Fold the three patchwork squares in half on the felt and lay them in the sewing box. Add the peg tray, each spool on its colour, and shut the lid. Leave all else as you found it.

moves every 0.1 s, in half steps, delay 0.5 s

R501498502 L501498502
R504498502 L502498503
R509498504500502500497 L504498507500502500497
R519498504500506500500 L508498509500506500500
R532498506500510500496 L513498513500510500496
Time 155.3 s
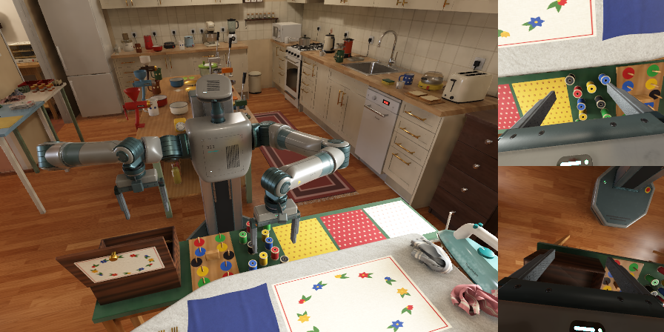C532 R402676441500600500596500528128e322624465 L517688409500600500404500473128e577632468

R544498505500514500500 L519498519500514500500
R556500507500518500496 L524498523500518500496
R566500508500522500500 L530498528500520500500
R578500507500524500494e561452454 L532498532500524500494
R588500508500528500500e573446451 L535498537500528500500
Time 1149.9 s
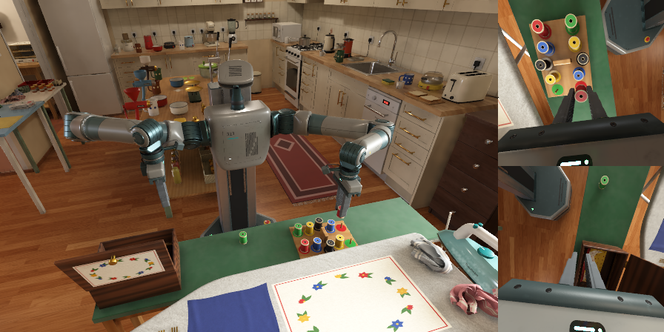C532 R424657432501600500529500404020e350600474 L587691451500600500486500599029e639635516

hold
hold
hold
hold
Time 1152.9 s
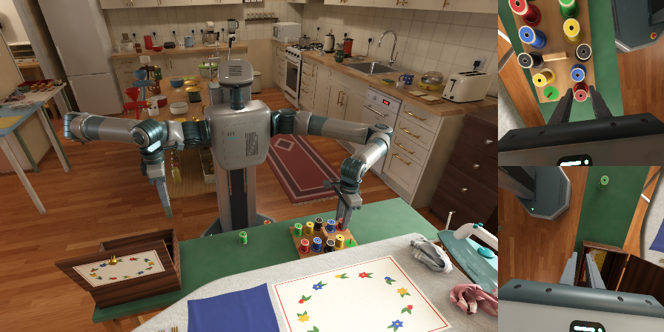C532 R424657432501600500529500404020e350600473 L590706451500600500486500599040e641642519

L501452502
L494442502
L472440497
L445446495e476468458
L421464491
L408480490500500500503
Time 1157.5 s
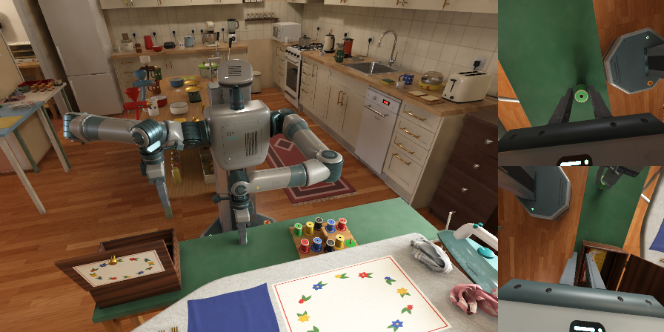C532 R424657432501600500529500404020e350600473 L489709437500600500486500599039e570641462

hold
L501498502500500500496
hold
hold
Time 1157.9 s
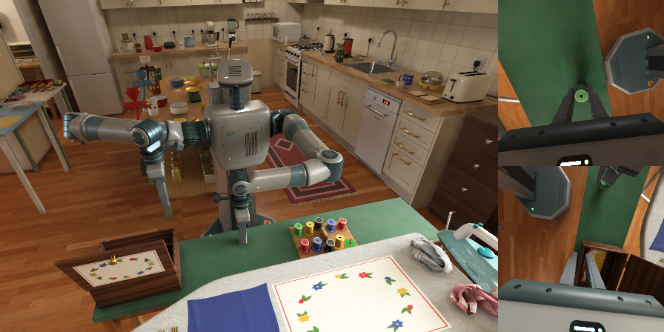C532 R424657432501600500529500404020e350600473 L489709437500600500486500599031e570641462

hold
hold
L501488502
L501476502
L501460502
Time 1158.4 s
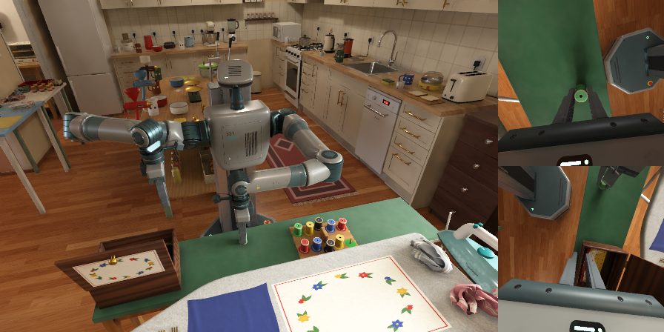C532 R424657432501600500529500404020e350600473 L489709437500600500486500599029e570641462

L500448504
L500440504
L502438503
L507440500
L513446499e508464505
L523454495
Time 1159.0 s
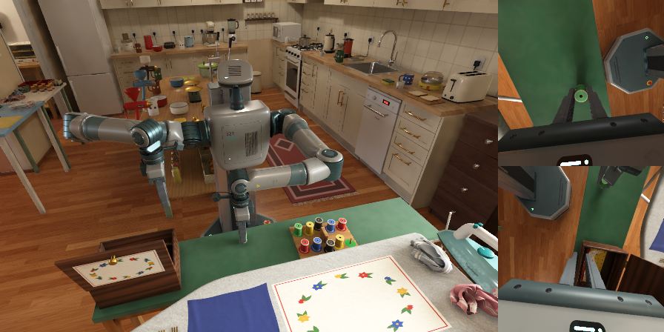C532 R424657432501600500529500404020e350600473 L489706437500600500486500599029e570639462

L532462494
L541474493
L551486494
L565494494
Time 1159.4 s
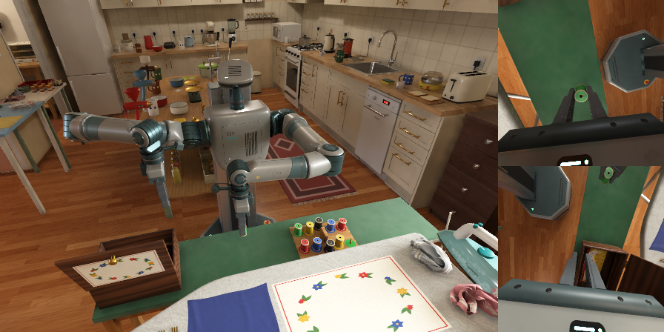C532 R424657432501600500529500404020e350600473 L489696437500600500486500599029e570634462

L577498494
L591498494
L601498495
L611498496
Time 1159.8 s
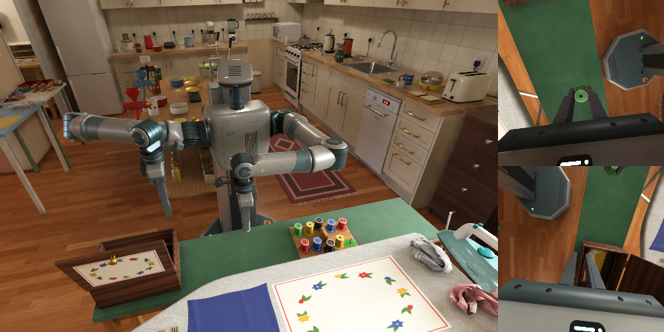C532 R424657432501600500529500404020e350600473 L493690436500600500486500599029e573629463

L620498495
L627498495e594502551
L632498495
L636498494
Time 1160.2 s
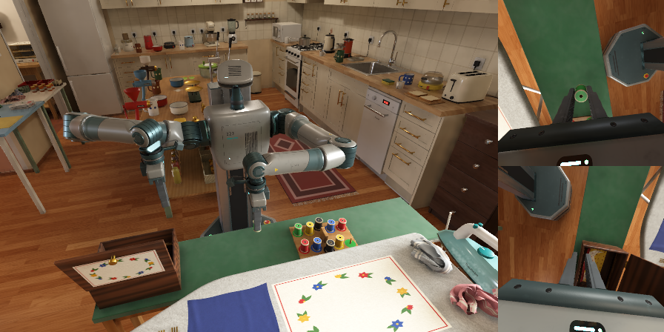C532 R424657432501600500529500404020e350600473 L505689434500600500486500599029e583630466

L639498495
L640500496
L638500498499500498500
L634500498e567502561
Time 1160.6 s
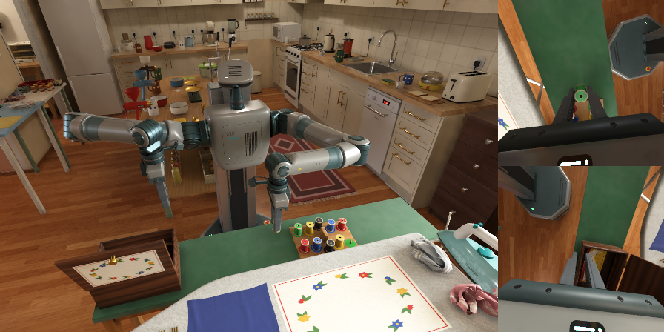C532 R424657432501600500529500404020e350600473 L523689433500600500486500599029e598631473

L628498497
L621498497
L615498498
L605500497
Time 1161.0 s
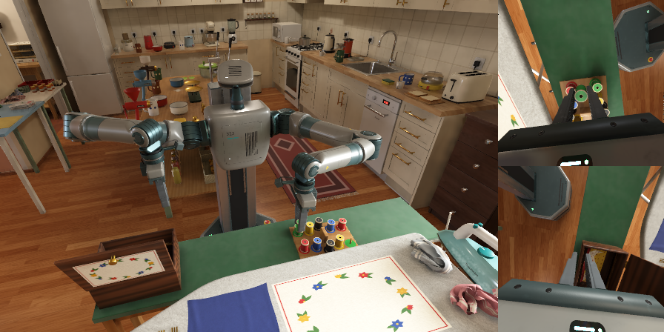C532 R424657432501600500529500404020e350600473 L546689432500600500486500599029e613632483

L596500498
L582500498
L568500499
L554502499
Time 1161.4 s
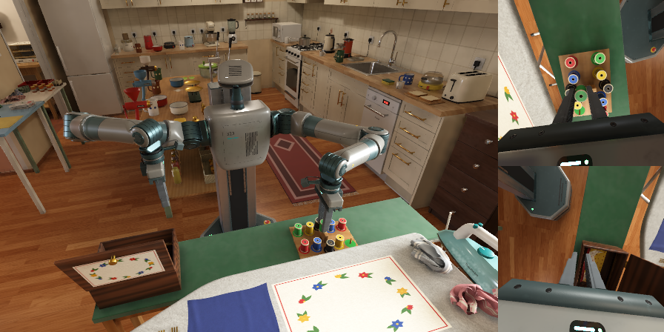C532 R424657432501600500529500404020e350600474 L567689431500600500486500599029e623633494

L543508501
L533514500
L524520501
L514528500
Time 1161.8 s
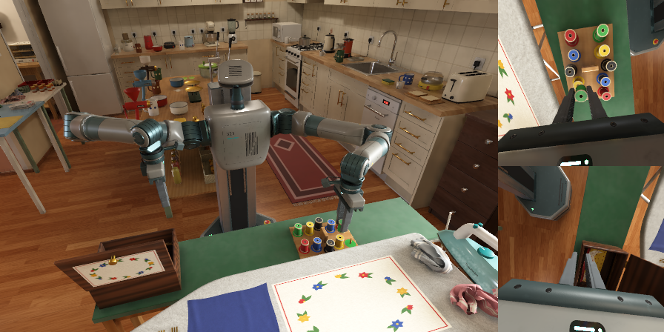C532 R424657432501600500529500404020e350600473 L583690431500600500486500599029e629634501

L507532500e502510503
L503526501
hold
hold
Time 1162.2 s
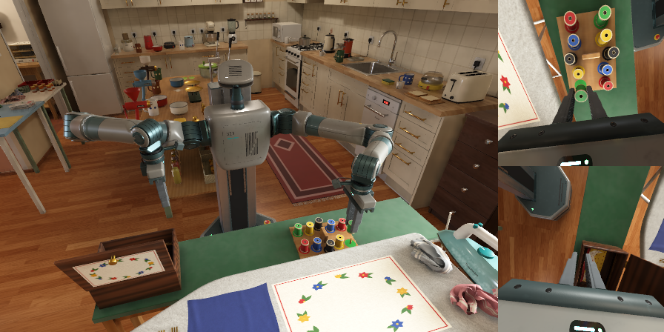C532 R424657432501600500529500404020e350600473 L591691430500600500486500599029e632635504

L499498503
hold
hold
L499500503
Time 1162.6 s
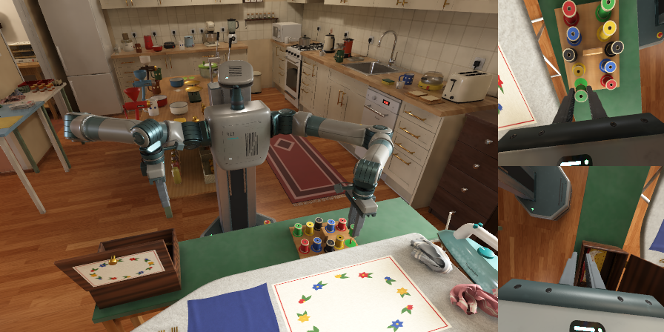C532 R424657432501600500529500404020e350601474 L593696430501600500486500599029e632637505

L499502503
L498506504
L497510502
L497512502
L498514501
L499514503
L499516503
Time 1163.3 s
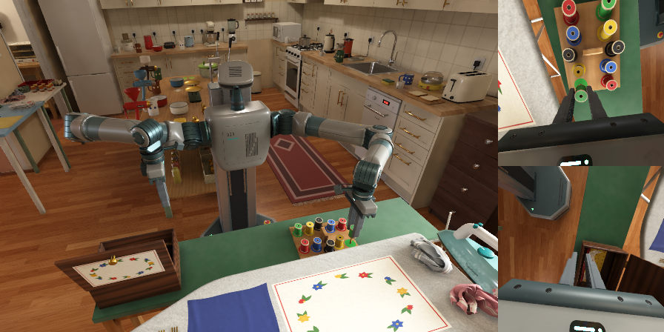C532 R424657432501600500529500404020e350601474 L593697430501600500486500599029e633637505

L501514502
L501510502
hold
hold
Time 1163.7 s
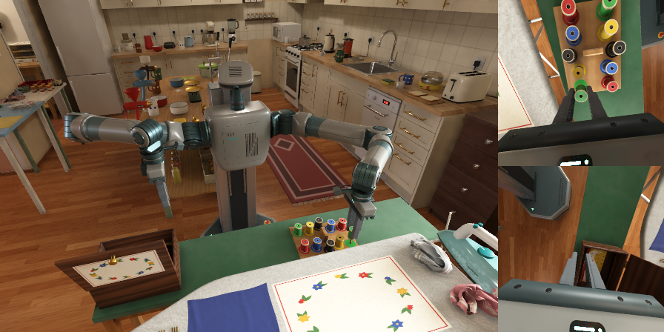C532 R424657432501600500529500404020e350601474 L592699430501600500486500599029e633638505

hold
L499508503
L499516503
L501524502
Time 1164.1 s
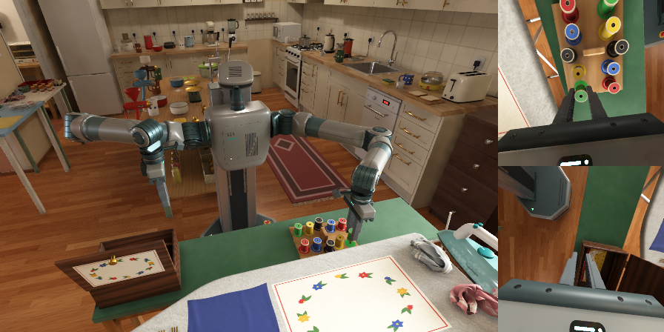C532 R424657432501600500529500404020e350601474 L592701430501600500486500599029e633639505

L501524502
hold
L499508503500500500511
hold
hold
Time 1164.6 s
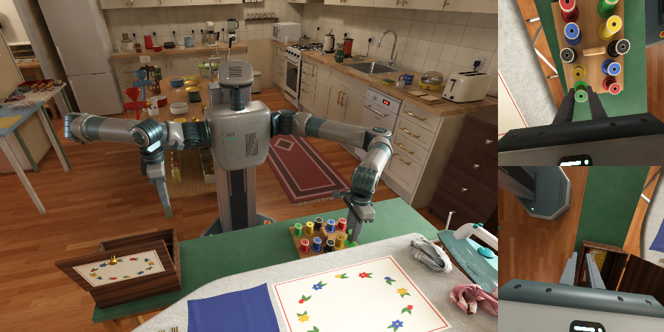C532 R424657432501600500529500404020e350601474 L592703430501600500486500599029e633640505

hold
L501498502
hold
hold
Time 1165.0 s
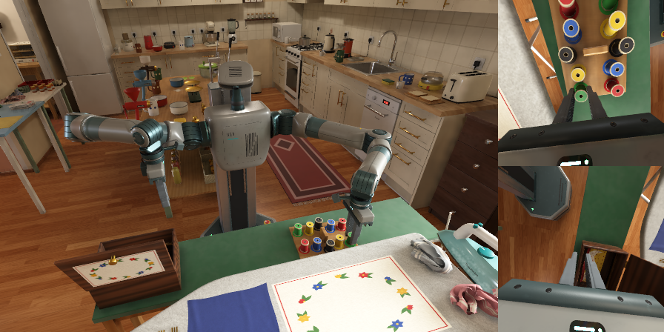C532 R424657432501600500529500404020e350601474 L592706430501600500486500599033e633642505

L501492502
L501484502
L499472503
L499462503
L499454503
L499450503500498500500
L495446503500490500500
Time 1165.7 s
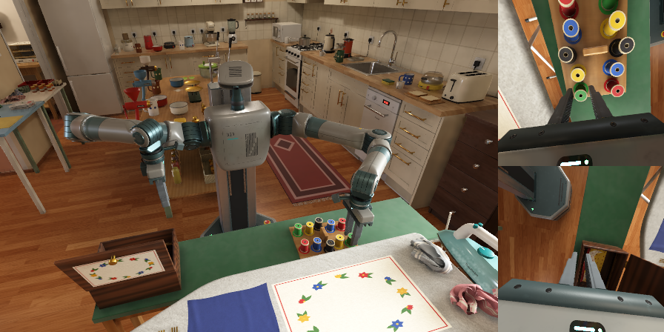C532 R424657432501600500529500404020e350601474 L592706430501600500486500599040e633642505

L490446504498480501500
L485456507498472501500
L484470508500468500500
L482482509500464500500e496486493
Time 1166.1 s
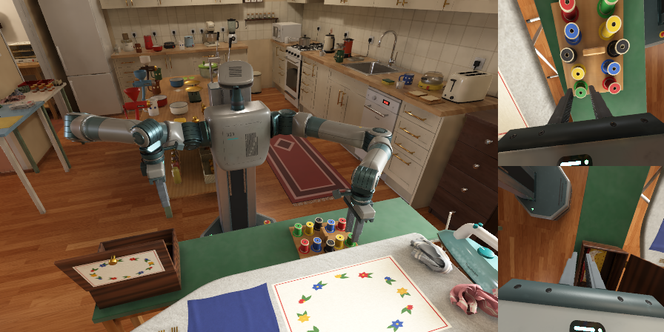C532 R424657432501600500529500404020e350601474 L592701430501600500486500599040e633640505

L482488509500460500500
L480490510500458500500
L480492510500458500500
L479492511500458500500
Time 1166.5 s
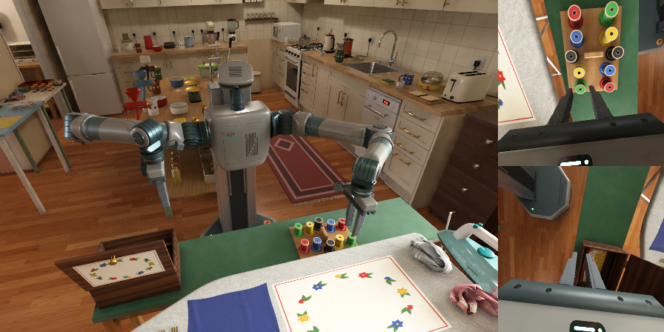C532 R424657432501600500529500404020e350601474 L591693431500600500477501597040e632636505

L478492509500456500500
L479492511500456500500
L479494511500456500500
L480496510501456502500e494492494
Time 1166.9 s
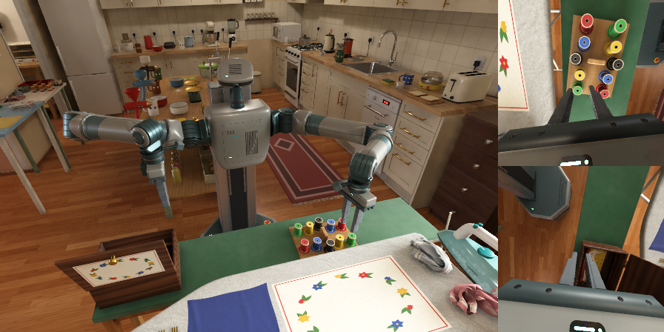C532 R424657432501600500529500404020e349599473 L588690432501600500457501590040e632634504

L479498508501458502497
L478498509500458500500
L476498511500456500500
L476500511498454501500
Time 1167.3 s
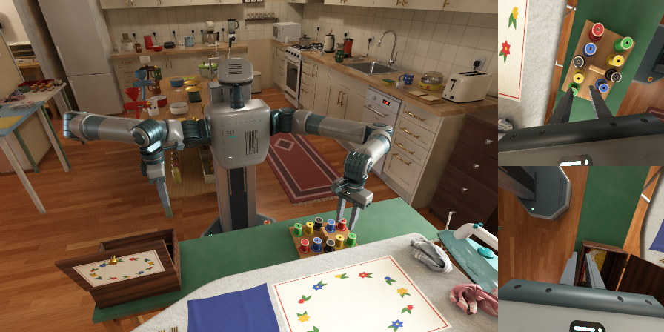C532 R424657432501600500529500404020e349599473 L585689433501600500436501577040e631633503

L473504510498452501500
L473506510498450501500
L471506511500450500497
L473508510500450500500
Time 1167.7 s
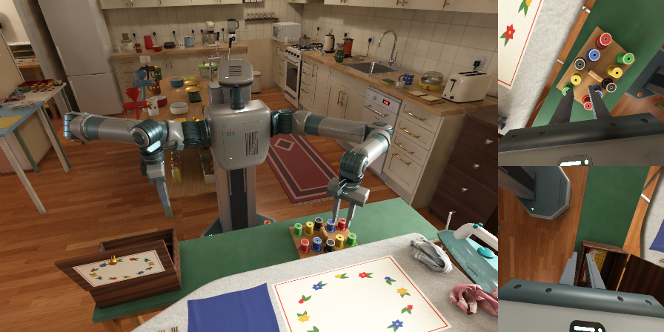C532 R424657432501600500529500404020e350600473 L581689434500600500419500559037e631632503

L473508510500452500500
L475508509500456500500
L478508509500458500500
L479506508501464502500
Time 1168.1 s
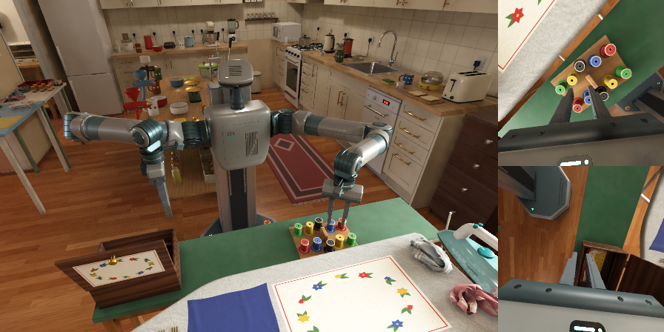C532 R424657432501600500529500404020e350600473 L577690436500600499407501535037e630632502

L481506507501468502500
L485504507500476500500e493494493
L492502505500484500500e498498497
L495500503e500494500
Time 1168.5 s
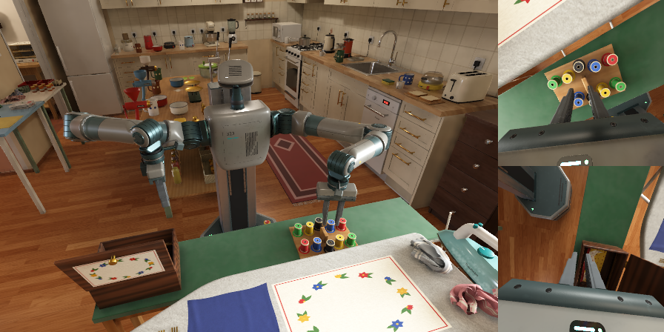C532 R424657432501600500529500404020e350600473 L572691437501600500400501509034e629633500

Le499500498
hold
hold
hold
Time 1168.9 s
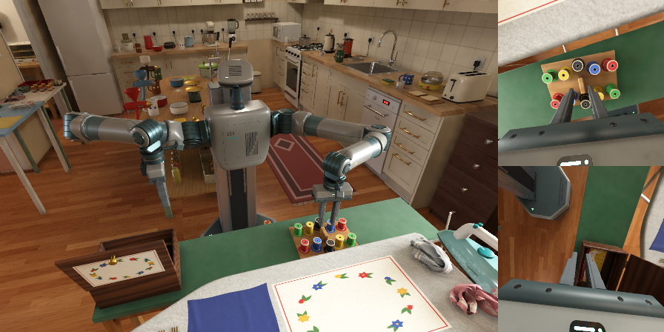C532 R424657432501600500529500404020e350600473 L569692438500600500401500490034e628633499

hold
L501508502
L501518502
L500530500
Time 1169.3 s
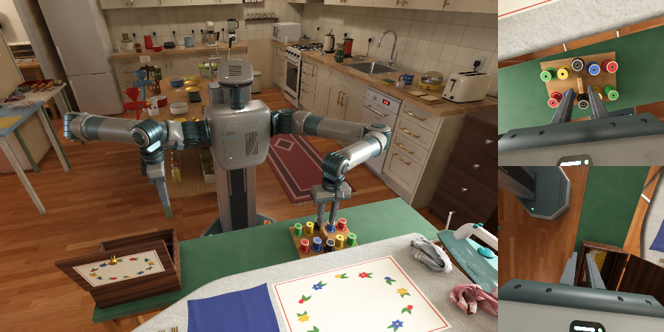C532 R424657432501600500529500404020e350600473 L568693438500600500401500486034e627633499

L502538499
L502542499
L500544500498498501500
L501542502
L499542503
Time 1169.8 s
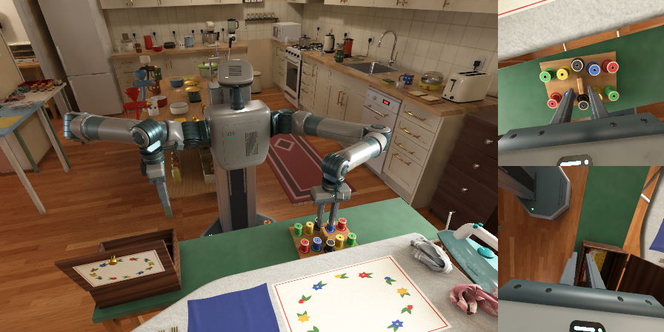C532 R424657432501600500529500404020e350600473 L568694438500600500401500486034e627633498

L501534502500500500500
L501526502
hold
hold
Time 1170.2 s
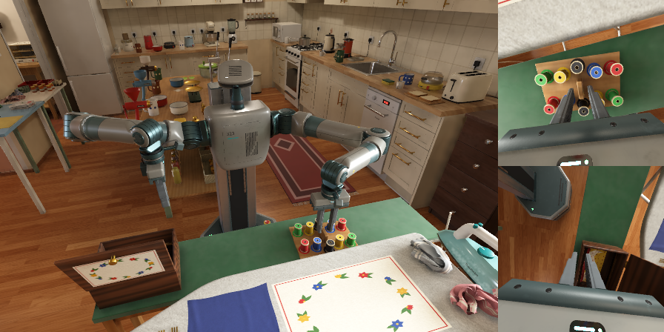C532 R424657432501600500529500404020e350600473 L568701437500600500401500486034e628637498

hold
hold
L501498502500500500466
hold
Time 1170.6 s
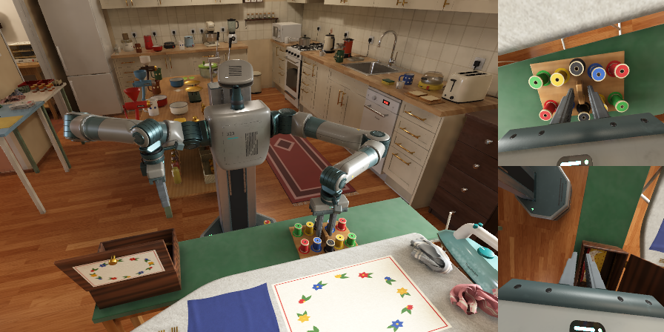C532 R424657432501600500529500404020e350600473 L569707437500600500401500485034e628640498

hold
hold
hold
hold
hold
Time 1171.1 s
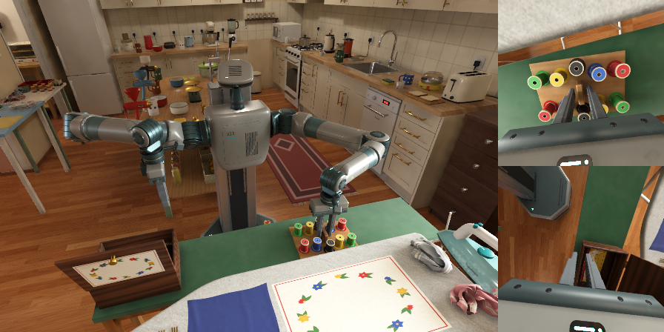C532 R424657432501600500529500404020e350600473 L569708437500600500401500486015e628641498

hold
L499496503
L499492503
L499484503
L498476501
L497468502
L497466502
L498460504
L496458505
L494454506
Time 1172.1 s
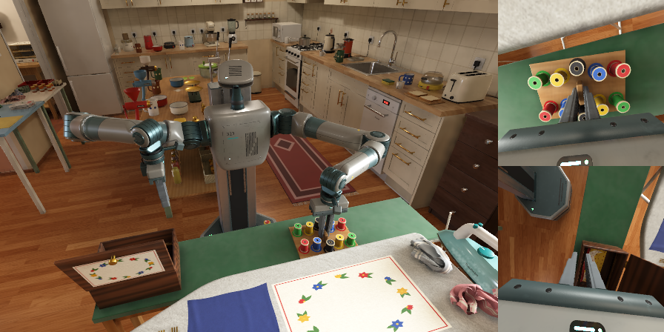C532 R424657432501600500529500404020e350600473 L569707437500600500401500486013e628641498

L490450506e495470496
L485444510500498500500
L482436513500496500500
L477434517500494500500
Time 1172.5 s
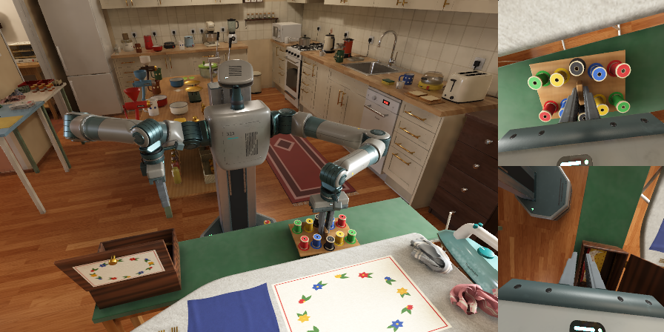C532 R424657432501600500529500404020e350600473 L568702437500600500401500486013e628638498

L476432518500494500500
L473438517500494500500
L471442518
L469452518500496500500
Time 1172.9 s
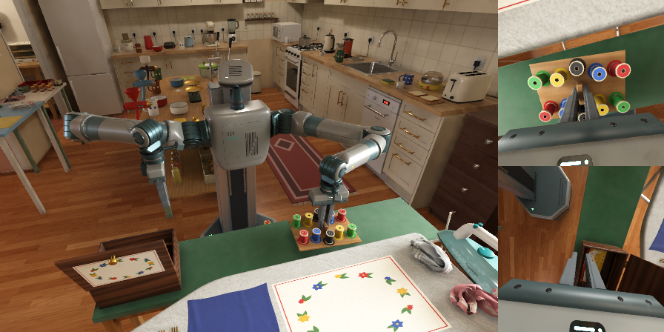C532 R424657432501600500529500404020e350600473 L567695438500600500401500485013e627634498

L466458517500496500500
L465464515500494500500
L462466515500494500500
L460470516500494500500
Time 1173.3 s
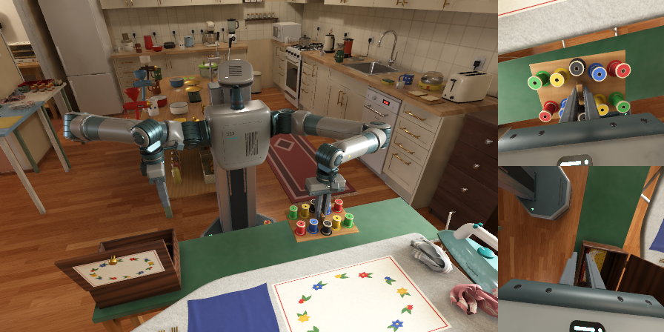C532 R424657432501600500529500404020e350600473 L563685441500600500402500482013e625628497

L462472515
L470478512498496501500
L478484509
hold
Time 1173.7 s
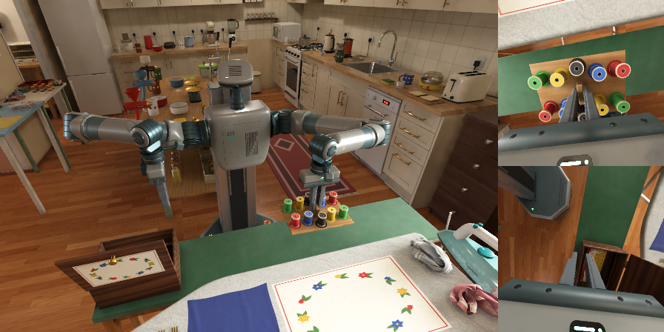C532 R424657432501600500529500404020e350600473 L557678443501600500402501479013e623624495

L496494505
hold
hold
B500497500
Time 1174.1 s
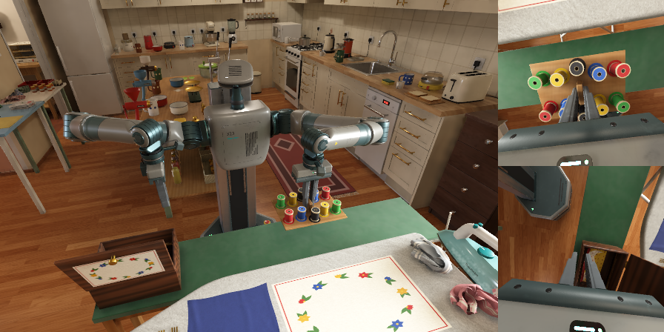C532 R424657432501600500529500404020e350600473 L551674445501600500403501477013e620621492

B500490500
B500480500
B500470500
B500460500
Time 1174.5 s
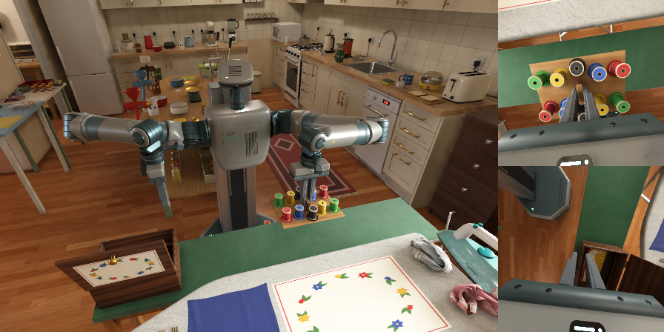C532 R424657432501600500529500404020e350600473 L550673445500600500403500476013e619620492

B500452500
B500445500
B500439499
B500434499
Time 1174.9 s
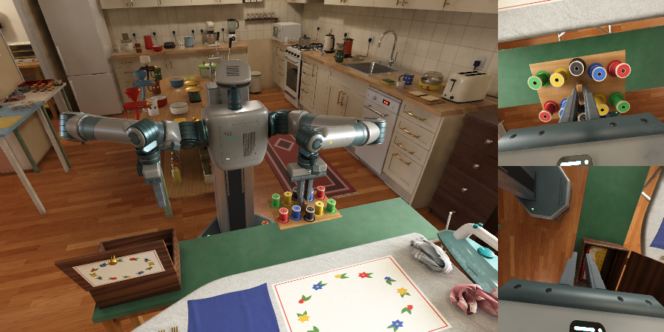C532 R420657431500600500529500404020e346600472 L545673444500600499403500476013e615620491

B500432500
B500431500
B500432499
B500434499
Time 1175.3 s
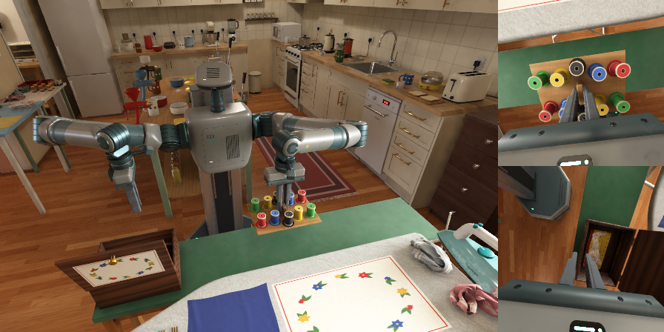C532 R399657425501600500529500404020e327600467 L524673438500600500403500476013e597620485

B500438500
B500443500
B500449500
B500457500
